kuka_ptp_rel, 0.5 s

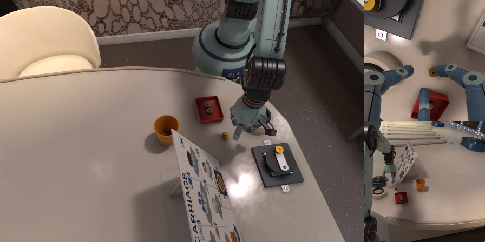R joints 23 25 94 3 56 83, 474 -200 89, 0 0 -100, -31 -95 0, 40, tips 0 -28 147, 24 14 146, -24 14 146. Torso joints 302. Base. Camera 778 -492 723, -51 16 -84, 29 96 1

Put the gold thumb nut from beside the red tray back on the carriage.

PTP_REL {A1 3.87, A2 0.19, A3 3.92, A4 0.99, A5 -3.96, A6 -23.73}
